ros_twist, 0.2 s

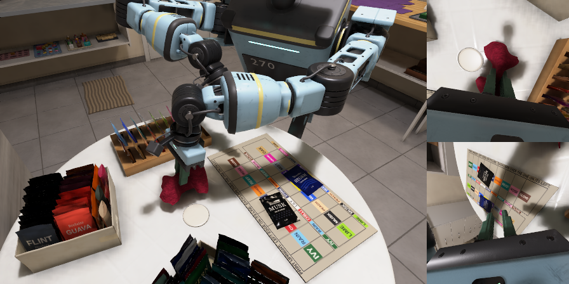R 465 34 134, 16 64 -75, 16 -76 -62, 19. L 664 -28 67, 15 -8 -99, -44 -90 1, 11. Base. Camera 991 267 570, -64 -39 -66, -52 85 0

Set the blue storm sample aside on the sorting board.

right_twist: {linear: {x: 0.055, y: -0.238, z: -0.010}, angular: {x: -0.54, y: -0.15, z: 0.73}}
right_gripper: {position: 0.019}
left_twist: {linear: {x: 0.001, y: 0.001, z: -0.131}, angular: {x: 0.00, y: 0.00, z: 0.00}}
left_gripper: {position: 0.008}
cmd_vel: {linear: {x: 0.000, y: 0.000}, angular: {z: 0.00}}
